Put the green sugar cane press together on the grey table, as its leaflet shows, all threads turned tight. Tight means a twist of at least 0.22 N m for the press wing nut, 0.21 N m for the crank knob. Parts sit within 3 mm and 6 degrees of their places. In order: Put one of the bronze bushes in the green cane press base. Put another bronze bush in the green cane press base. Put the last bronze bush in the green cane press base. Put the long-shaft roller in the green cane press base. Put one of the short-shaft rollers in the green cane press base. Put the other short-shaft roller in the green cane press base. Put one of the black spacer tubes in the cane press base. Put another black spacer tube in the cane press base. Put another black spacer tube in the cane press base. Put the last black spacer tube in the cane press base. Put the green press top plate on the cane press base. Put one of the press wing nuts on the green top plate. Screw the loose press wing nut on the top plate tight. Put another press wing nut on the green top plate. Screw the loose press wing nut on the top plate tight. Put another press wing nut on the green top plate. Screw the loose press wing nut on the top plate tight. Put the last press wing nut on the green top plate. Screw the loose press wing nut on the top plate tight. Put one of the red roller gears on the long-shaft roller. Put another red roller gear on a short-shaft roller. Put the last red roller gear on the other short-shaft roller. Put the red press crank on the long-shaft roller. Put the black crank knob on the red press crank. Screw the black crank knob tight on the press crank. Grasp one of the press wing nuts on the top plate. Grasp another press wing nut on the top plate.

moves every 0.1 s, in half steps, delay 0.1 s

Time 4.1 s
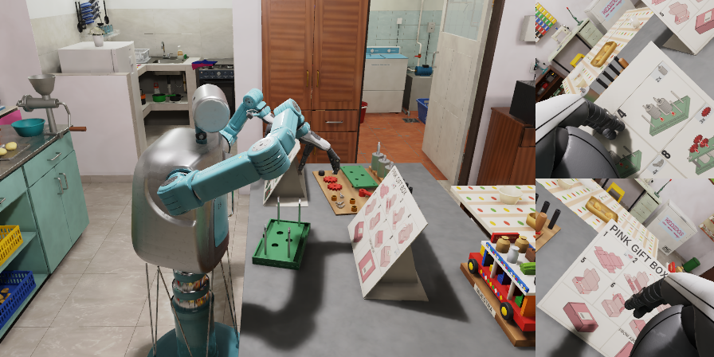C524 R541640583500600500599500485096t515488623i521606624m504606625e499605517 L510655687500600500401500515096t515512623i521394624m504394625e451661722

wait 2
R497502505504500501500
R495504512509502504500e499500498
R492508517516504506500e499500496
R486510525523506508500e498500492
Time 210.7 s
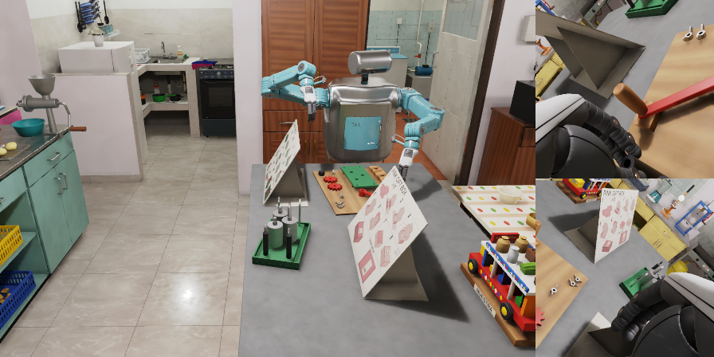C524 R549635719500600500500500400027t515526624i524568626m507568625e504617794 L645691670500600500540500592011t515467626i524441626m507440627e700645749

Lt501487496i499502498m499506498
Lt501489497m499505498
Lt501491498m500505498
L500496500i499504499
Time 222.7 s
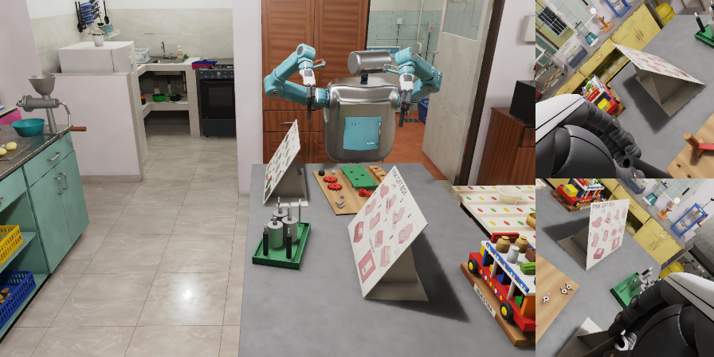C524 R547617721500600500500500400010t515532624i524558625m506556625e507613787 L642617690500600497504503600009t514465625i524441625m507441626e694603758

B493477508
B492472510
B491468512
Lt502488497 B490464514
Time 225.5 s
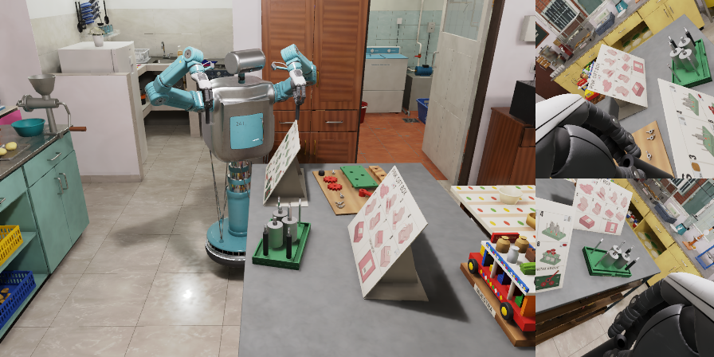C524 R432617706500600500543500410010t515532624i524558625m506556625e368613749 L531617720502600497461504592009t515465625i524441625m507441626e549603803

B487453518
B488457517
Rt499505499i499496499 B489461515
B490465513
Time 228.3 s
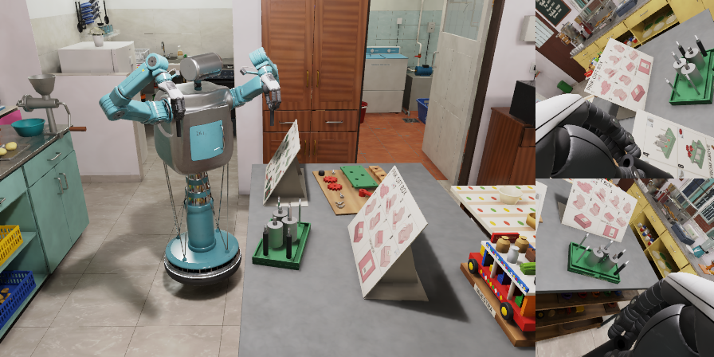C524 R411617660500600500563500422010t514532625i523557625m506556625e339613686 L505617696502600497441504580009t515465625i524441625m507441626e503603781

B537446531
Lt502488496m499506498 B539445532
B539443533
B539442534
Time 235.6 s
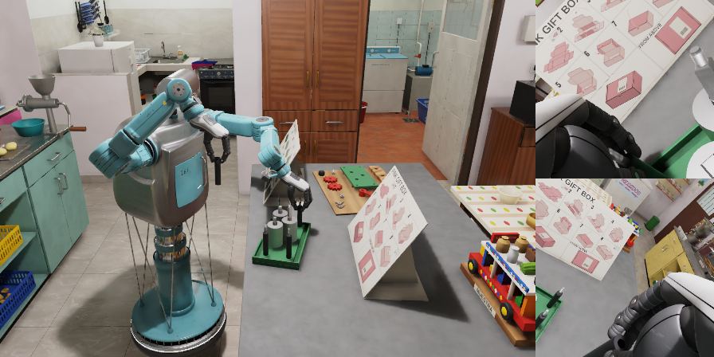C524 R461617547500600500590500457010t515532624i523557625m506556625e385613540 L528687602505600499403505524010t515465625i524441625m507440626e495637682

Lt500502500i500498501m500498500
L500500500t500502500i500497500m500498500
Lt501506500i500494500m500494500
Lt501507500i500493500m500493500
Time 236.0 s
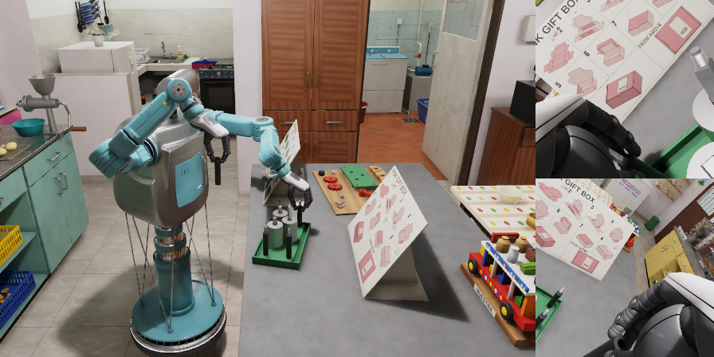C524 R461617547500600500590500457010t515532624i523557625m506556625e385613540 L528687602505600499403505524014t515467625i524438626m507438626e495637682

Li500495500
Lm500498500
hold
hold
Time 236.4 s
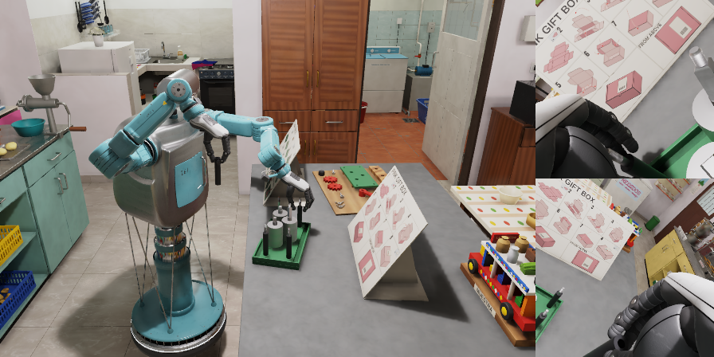C524 R461617547500600500590500457010t515532624i523557625m506556625e385613540 L528687602505600499403505524027t515474625i524432625m507432626e495637682

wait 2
L500482500
R502500501 L499462504
R510506514 L500444521500502500500e511464524
R522514527 L503434543e520458542
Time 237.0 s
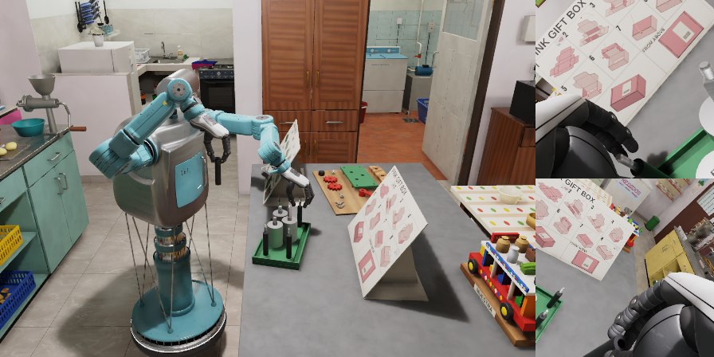C524 R462617547500600500590500457010t515532624i523557625m506556625e385613540 L528682603505600499403505524027t515474625i524432625m507432626e495635682

R536524546500502500500 L506428567501504502500e527458569
R548530559 L505428586501506502500e529458590
R558536573 L506428596501506502500
R566542581499502498500 L506428596501504504500
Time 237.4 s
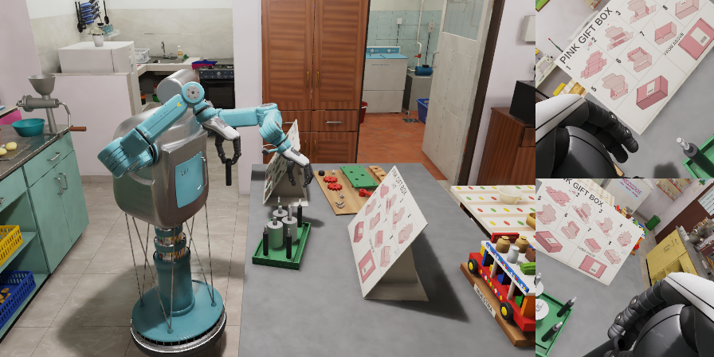C524 R470622558500600500590500456010t515532624i523557625m506556625e391613541 L529666618505600498404505527027t515474625i524432625m507432626e500626697

R569546585499504498500 L506430596501504504500
R569546585t500507499i499496498 L506430596502506501500
R568544587500502500500t500508498m500496499e577490537 L506430596502506501500
R567544585e576490543 L506434598501506504500
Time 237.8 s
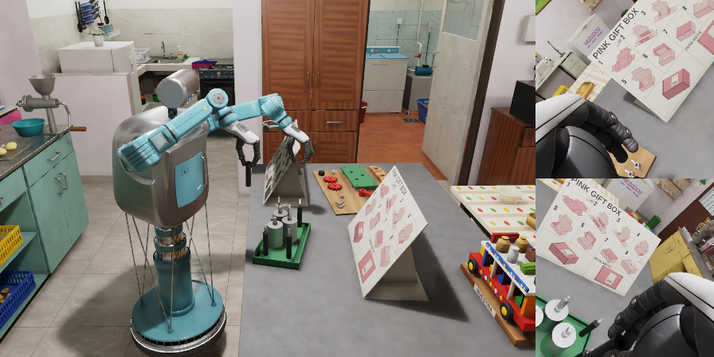C524 R485632576500600500589500454010t515532624i523557625m506556625e406611546 L530651639504600499405504531027t515474625i524432625m507432626e503620717

R569544585499502498500e578496549 L506448604501506504500
R569544585499502498500m500496498e580500557 L508466610503506503500
R567544583499502498500t500507498m500497498 L509480614501506502500
R561544579499502498500t500508498m500496498 L507486616501508502500
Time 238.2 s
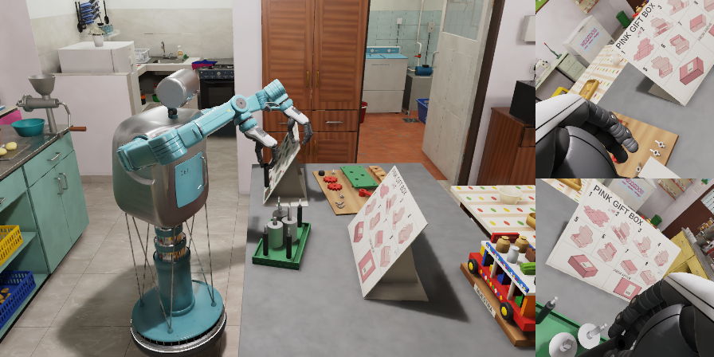C524 R500642595500600499588499453009t515532624i523557625m506556625e423610556 L531641662502600499407502536027t515474625i524432625m507432626e500617737

R548548559 L505490617501508504500e463516597
R532550539500502500500t500506499m500497499 L506490610503506503500
R515542519i500497499 L505492594502504501500
R504528507t500505499m500498499 L504494574501504502500
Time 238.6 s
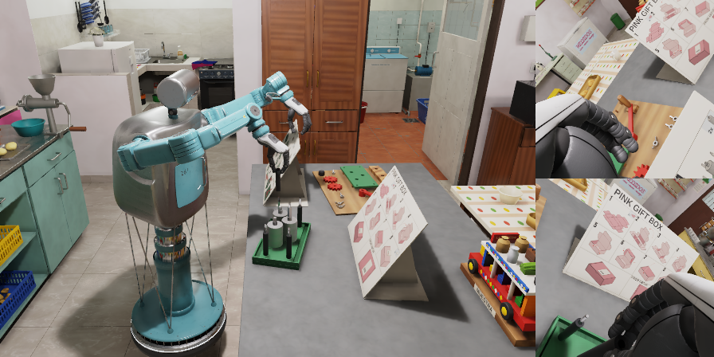C524 R509652606500600499587499451010t515532625i523557625m506556625e435614567 L532639686500600499409501540027t515474625i524432625m507432626e492621758

R500514500 L504496551
L503498532
L502500514502500499500
L501500504
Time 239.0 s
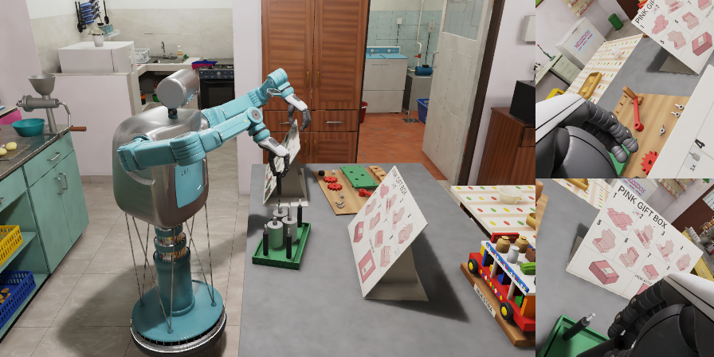C524 R509655607501600499587499451010t515532625i524557625m506556625e436616567 L533638696500600499409500542027t515474625i524432625m507432626e487624766

hold
hold
R500502500
R502506499499500504500
R504510499500500506500
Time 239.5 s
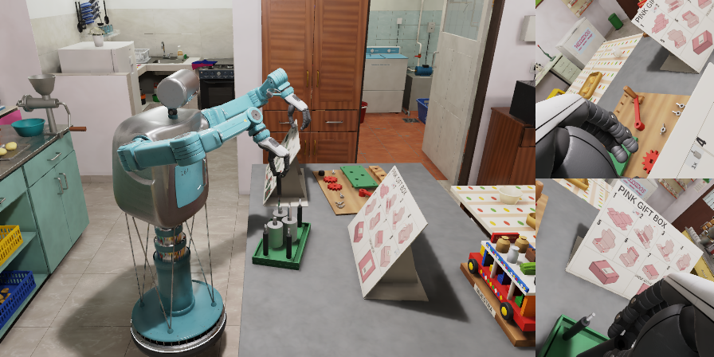C524 R509655607500600499587499451010t515532625i524557625m506556625e436616567 L533638696500600500409500542027t515474625i524432625m507432626e487624767

R504512499499500504500
R502510499
R500506500
R500504500
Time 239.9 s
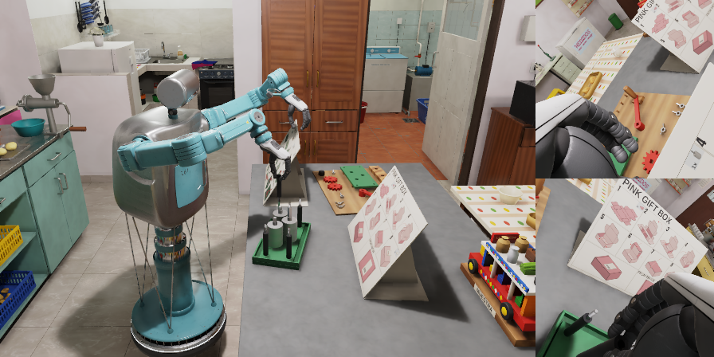C524 R510657606497600499587502451010t515532625i524557625m506556625e437617568 L533638696500600500409500542027t515474625i524432625m507432626e487624767

R500504500
R500506500
R500508500
R500508500
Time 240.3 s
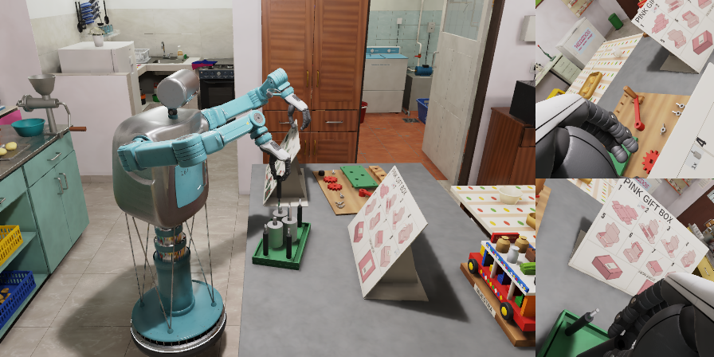C524 R510659606497600498587501451010t515532625i524557625m506556625e437617568 L533638696500600500409500542027t515474625i524432625m507432626e487624767

R500508500
Re498492501
hold
hold
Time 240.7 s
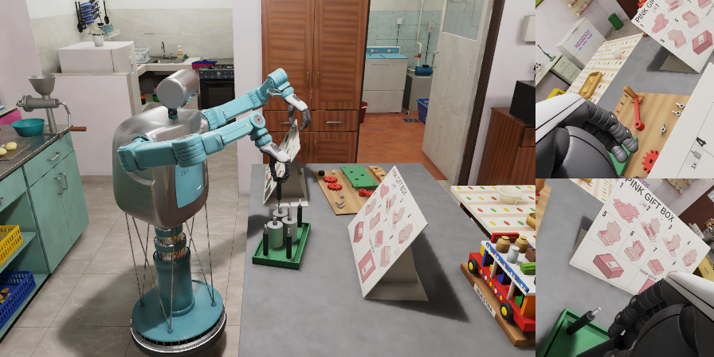C524 R510660606497600498587501451010t515532625i524557625m506556625e437617568 L533638696500600500409500542027t515474625i524432625m507432626e487625767

R500502500
R500526500
R500552500
R500564500
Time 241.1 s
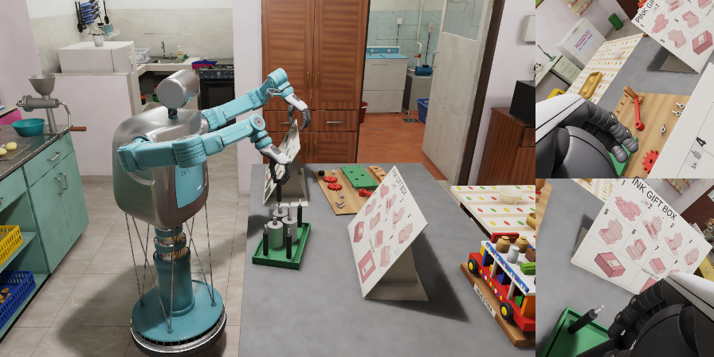C524 R510664607498600498587501451010t515532625i524557625m506556625e437618567 L533638696500600500409500542027t515474625i524432625m507432626e487625767

R500566500
R498566501
R500564500
R500554500
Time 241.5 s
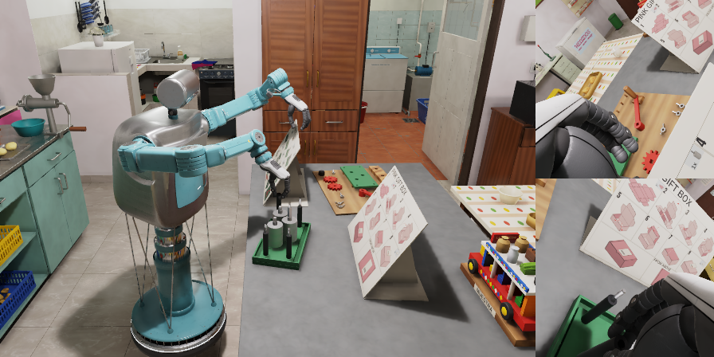C524 R509678607497600498587501451010t515532625i524557625m506556625e438626566 L533638696500600500409500542027t515474625i524432625m507432626e487625767

R500542500
R498528501
R500516500t501505499i499498500e501500502
R500508500t500502500i500499500m500499500e501496502
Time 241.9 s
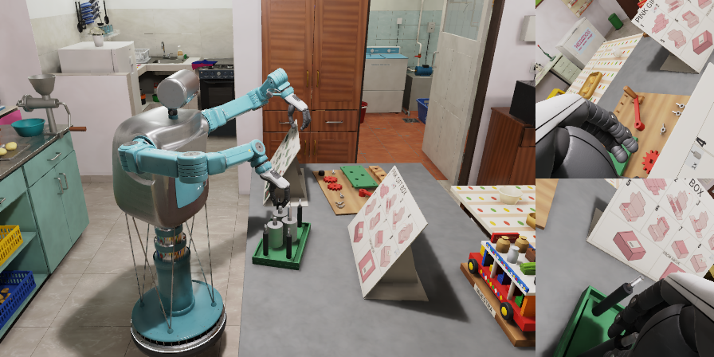C524 R509686607497600498587501451010t515532625i524557625m506556625e439631566 L533638696500600500409500542027t515474625i524432625m507432626e487625767

Rt500499500i500501500m500501500
Rt500498500m500502500
Rt500498500i500502500m500502500
Rt500497500i500503500m500503500
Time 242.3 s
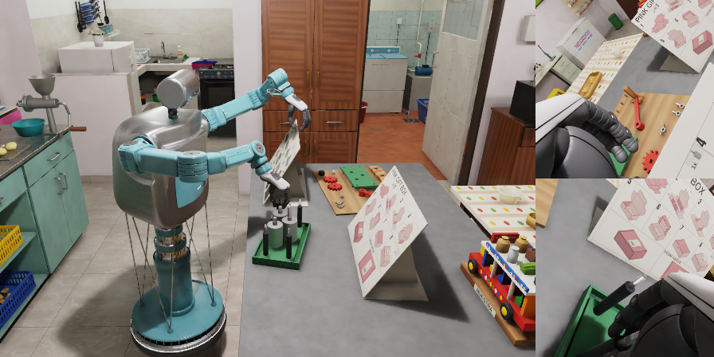C524 R509687607497600498587501451013t515530625i524559625m506558625e439630566 L533638696500600500409500542027t515474625i524432625m507432626e487624767

Rt500495500i500506500m500507500
Ri500507500m500509500
Ri500506500
Rt500499499i500504500
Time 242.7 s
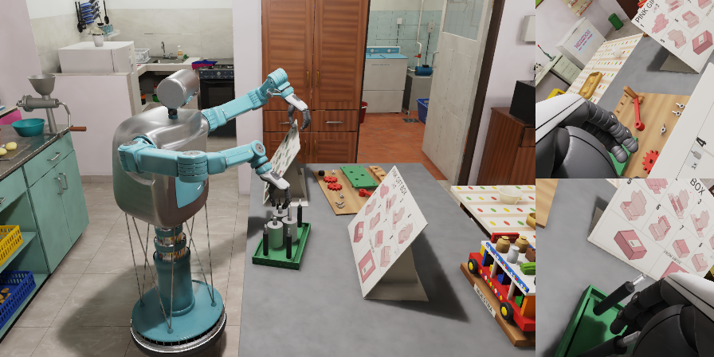C524 R509687607497600498587501451025t515526625i524565625m506565625e439630566 L533638696500600500409500542027t515474625i524432625m507432626e487624767

hold
Rt500501500
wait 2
R500484500 L493502483500498500500
R501466498500496500500 L488502464500492500500
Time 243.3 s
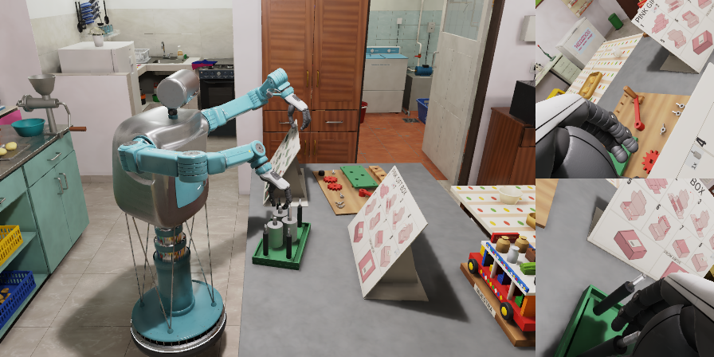C524 R509686607497600498587502451027t515526625i524568625m506568625e439630566 L533638696500600500409500542027t515474625i524432625m507432626e487624767

R504448493500488500500 L482504443500486500500
R508436485502480499500 L476508428500482500500e529476446
R514432477502468499500 L471510410500480500500e533470431
R519430470501456498500 L468508399500476500500e535464409
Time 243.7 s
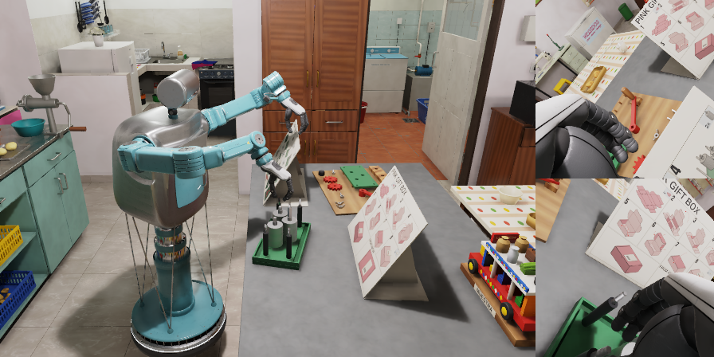C524 R511675605498600499592502461027t515526625i524568625m506568625e436626564 L529639683500600500405500531027t515474625i524432625m507432626e492621759

R520434466501450498500 L464510394501474502500
R518438466502452499500 L464512394500474500500
R515448473502460499500 L467518395500476500500e513466389
R513458480501468498500 L467526397500476500500e501462390
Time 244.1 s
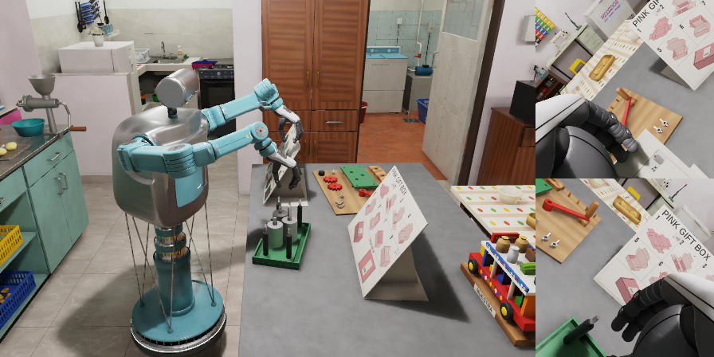C524 R515661598499600500600501495027t515526625i524568625m506568625e431623559 L521642660500600500401500513027t515474625i524432625m507432626e499614737

R509472487501476498500 L469536403498476501500e490462397
R506482490500484500500 L469544411498478501500e487476402
R503492495 L475542426500482500500
L482534441499486498500
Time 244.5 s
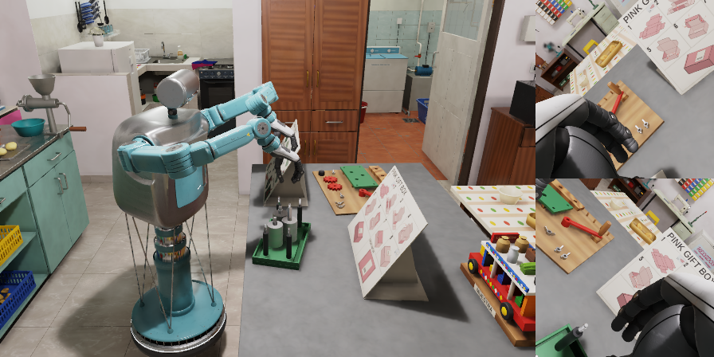C524 R517655595500600500599500511027t515526625i524568625m506568625e430622558 L514650639499600500400499496027t515474625i524432625m507432626e498607714

L487524460498492499500
L491516475498494501500
hold
L499504496
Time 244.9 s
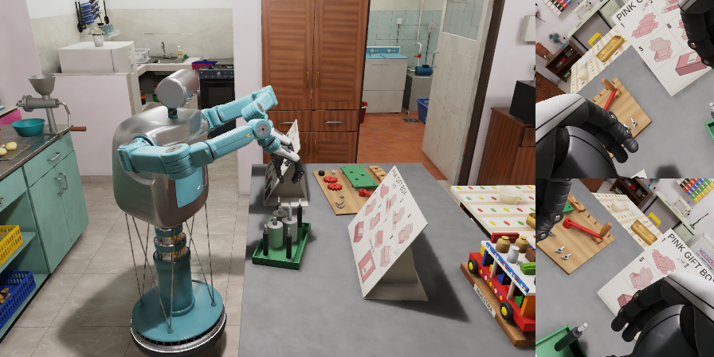C524 R517655594500600502599500512027t515526625i524568625m506568625e430623558 L512654632499600497400499490027t515474625i524432625m507432626e497609703

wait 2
Lm500500499
Lt499504500i499494501m499504497
Lt499515502i497482503m498516486
Lt500528501i494471501m499521470
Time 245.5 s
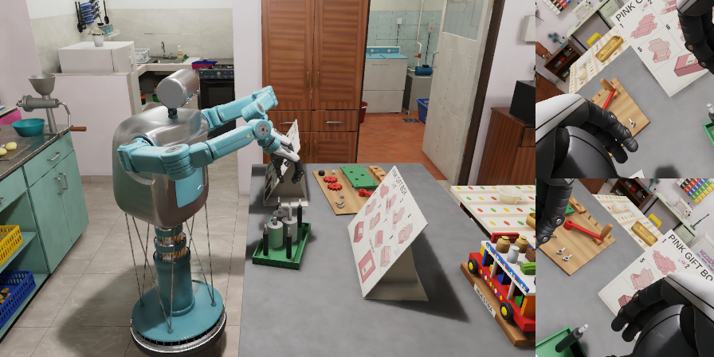C524 R517655595500600502599500513027t515526625i524568625m506568625e430623557 L512654631499600497400499491029t515476625i524429626m506434624e497609703

Lt501530499i496472498m500519459
Lt501525496i494480495m501509464
hold
Lt500507498
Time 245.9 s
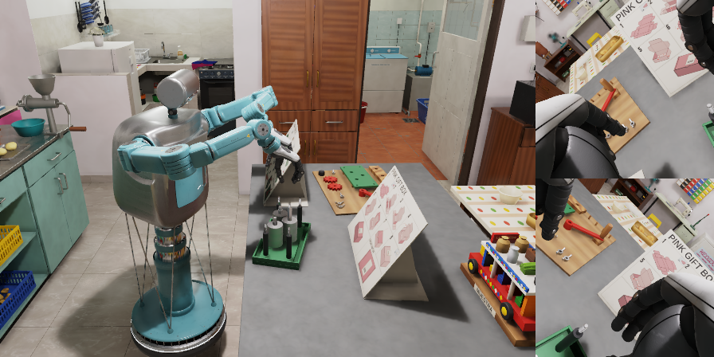C524 R517655595500600502599500513027t515526625i524568625m506568625e430623557 L512654631499600497400499491065t516508624i518399626m506456579e497609703

Lm500500497
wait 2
Rt500497500i499504501m500498499
Rt500487502i498515503m499487489
Rt500474501i495525502m499478472
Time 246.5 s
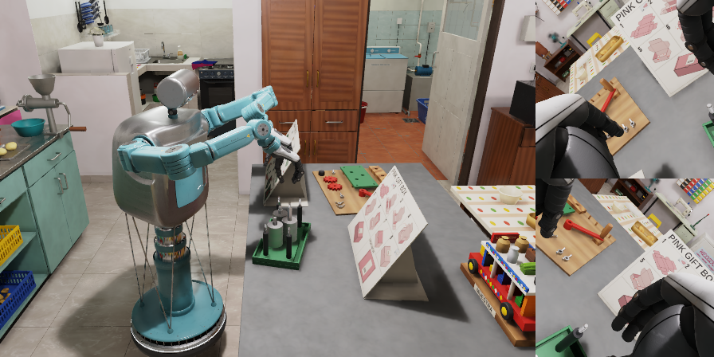C524 R517655595500600502599500513028t515525625i524570626m506567625e430623557 L512654631499600497400499491070t515513623i516399625m506456574e497609703

Rt500468499i495531498m500478460
Rt501473497i495524496m501491464
Ri496513496m501498480
Ri497505498m501498491
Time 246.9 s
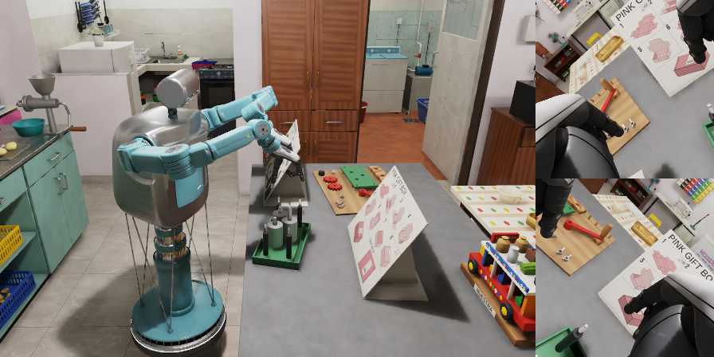C524 R517655595500600502599500513067t515492624i518603625m506544582e430623557 L512654631499600497400499491070t515513623i516399625m506456574e497609703

Rm500499494
Rt500499500
hold
hold
